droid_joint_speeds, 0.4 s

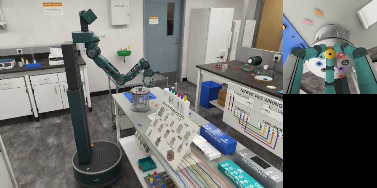R joints 15 37 98 37 -109 139, 558 -61 239, 1 0 -100, -68 -73 -1, 19, tips 0 -17 152, 15 9 152, -16 10 152. Torso joints 723. Base. Camera 252 -1790 875, 12 92 -38, 99 -14 -2

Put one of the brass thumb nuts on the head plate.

[0.14, -0.03, -0.01, 0.05, -0.04, -0.11, 0.97, 0.000, 0.000, 0.000, 0.000, 0.000, 0.000, 0.000, 0.000, 0.000, 0.000, 0.000, 0.000, 0.000]
